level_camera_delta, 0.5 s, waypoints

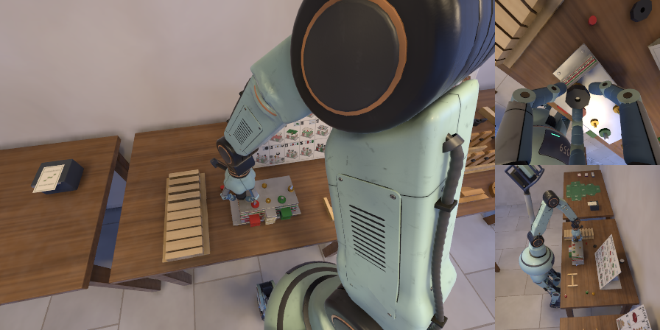R -22 614 297, 0 100 1, 88 0 47, 38, tips 0 -27 146, 24 14 146, -24 13 146. Base. Head -10 56. Camera 754, 0 83 56, 100 0 0

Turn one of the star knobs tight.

R500500500500366500504t500497501i502501501m498501500 B500500500
